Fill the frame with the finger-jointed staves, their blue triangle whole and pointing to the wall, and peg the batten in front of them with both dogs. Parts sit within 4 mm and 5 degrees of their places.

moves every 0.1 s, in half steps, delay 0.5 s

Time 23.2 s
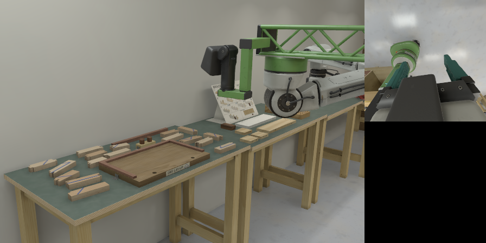C516 R650589651500600500559500581094e680542571

hold
hold
hold
B501500500
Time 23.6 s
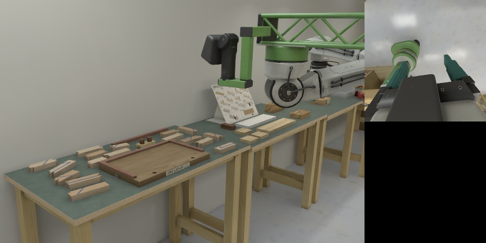C516 R650582651500600500559500581094e680536571

B504500499
B509500498
B514501497
B520501496
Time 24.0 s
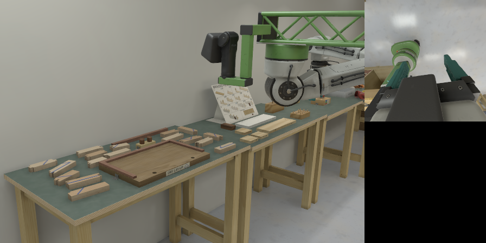C516 R650583651500600500559500581094e680536571

B525501495
B529501494
B533501493
B536501493
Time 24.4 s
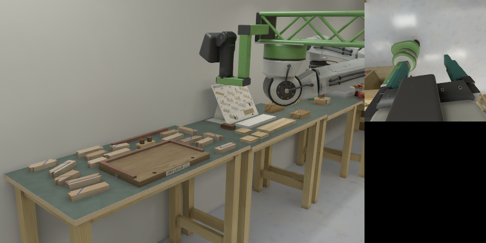C516 R648583653500600500560500580094e677536573

B539501492
B542501491
B544501491
B545501491
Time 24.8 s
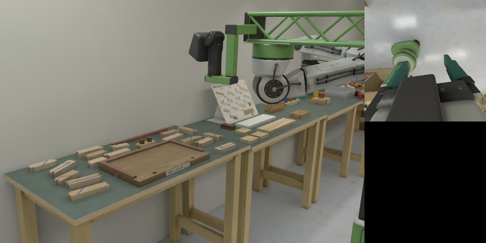C516 R640583660500600500561500579094e668536580

B546501491
B546501491
B545501491
B544501491
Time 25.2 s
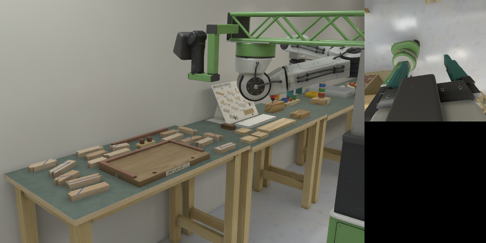C516 R628583671500600500563500578094e654536590

B542501491
B539502492
B536502492
B533501493
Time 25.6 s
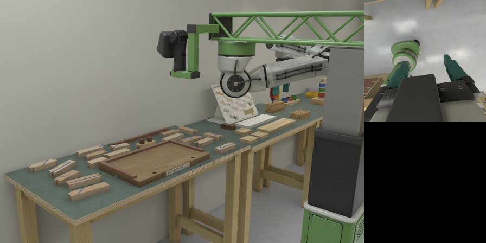C516 R616583684500600500565500576094e640536602

B529500494
B524500495
B519501496
B514501497
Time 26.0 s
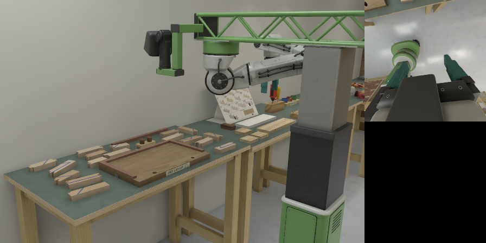C516 R606583694500600500567500574094e627536612

B509500498
B504500499
hold
hold
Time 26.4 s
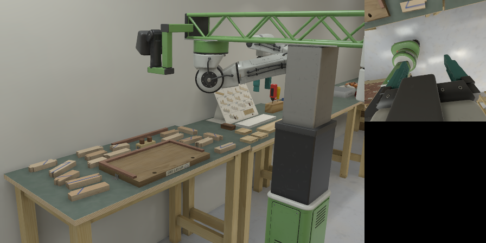C516 R600583702500600500568500573094e620536619

hold
R483510509500502500462
R463522520500504500500
R438536533500512500500
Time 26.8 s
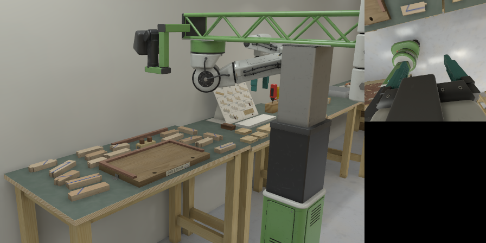C516 R598583703500600500569500573094e618536620

R420544541500522500500e499504564
R407552547500528500500e495506579
R405554550500532500500e490506587
R402556551500536500500
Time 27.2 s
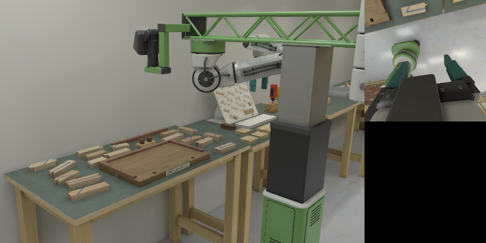C516 R595585705500600500570500572094e618537623

R402554551502538501500
R400556550502540501500
R400556550500542500500
R402556551500544500500e459526599
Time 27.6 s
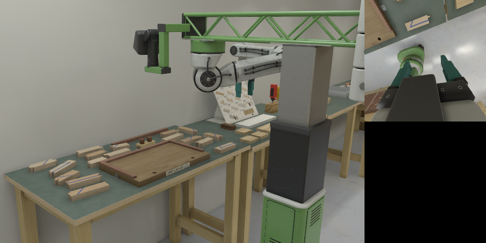C516 R576596715501600499582500557069e617538640

R404556552502546501500e452528595
R402556551502546501500e444530594
R400556550502546501500
R402556551502544501500
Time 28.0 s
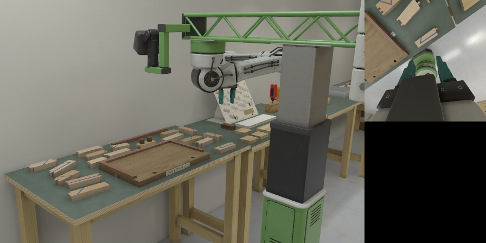C516 R555608726501600499595500530056e611543662

R402556551500544500500
R402556551500544500500
R402554551502542501500e415540568
R405556550502538501500e409540562
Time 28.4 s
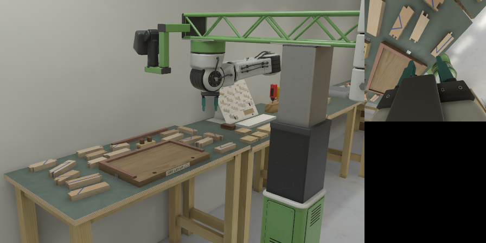C516 R534620737500600499600500497056e599550683

R404554552502536501500e407540554
R405556550500534500500e402544546
R411556547502530501500e405540539
R425554539502522501500
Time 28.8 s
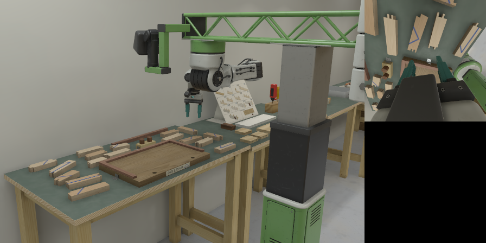C516 R512633748500600499594499466056e582560699

R445546530502516501500
R468534518502510501500
R488522509
R498510503
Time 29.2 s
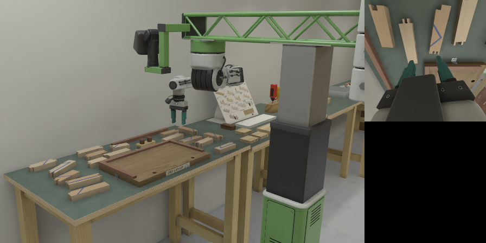C516 R492645758500600499583499444056e560568710

R502504501
hold
hold
R500498500
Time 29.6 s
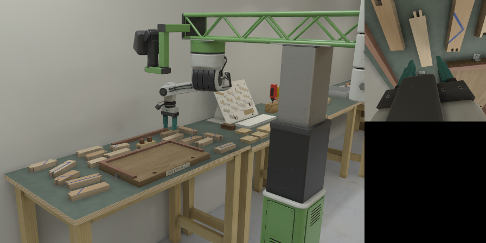C516 R484653763500600500578500437056e550574712

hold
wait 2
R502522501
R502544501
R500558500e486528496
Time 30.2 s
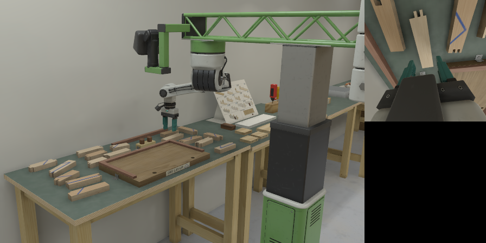C516 R484653763500600500578500437056e550574712

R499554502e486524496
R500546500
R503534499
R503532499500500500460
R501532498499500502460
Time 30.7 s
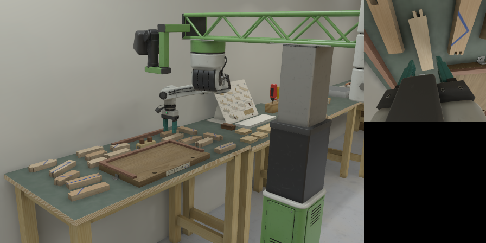C516 R484660763500600500578500437056e549579711

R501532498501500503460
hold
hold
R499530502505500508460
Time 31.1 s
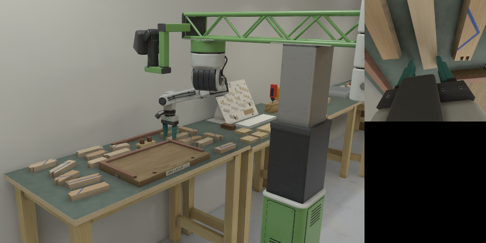C516 R484665763501600499578499438056e546580711

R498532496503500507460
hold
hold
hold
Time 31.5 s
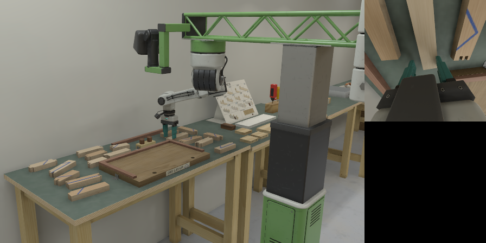C516 R485665763503600498578496437044e545580712

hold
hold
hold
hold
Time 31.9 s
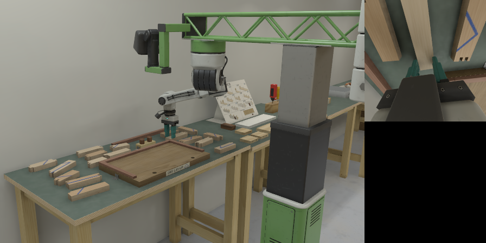C516 R485665764502600498578497437037e546580712

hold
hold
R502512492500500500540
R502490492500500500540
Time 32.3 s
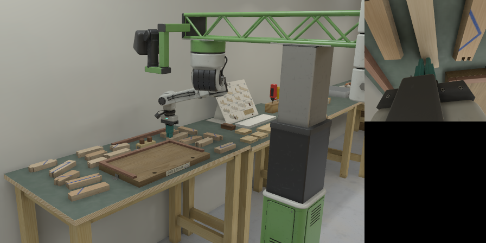C516 R484665764500600500578500437000e546581711

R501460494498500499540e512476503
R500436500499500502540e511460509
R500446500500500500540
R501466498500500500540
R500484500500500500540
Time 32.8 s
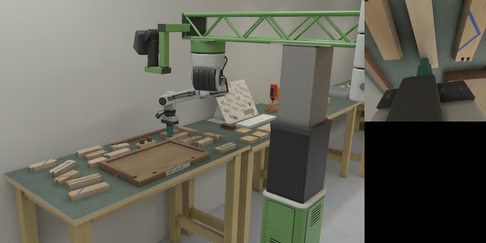C516 R484665763500600500578500437000e548581711

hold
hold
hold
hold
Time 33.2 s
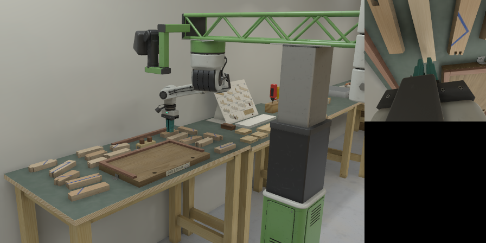C516 R484654763500600500578500437020e550574712

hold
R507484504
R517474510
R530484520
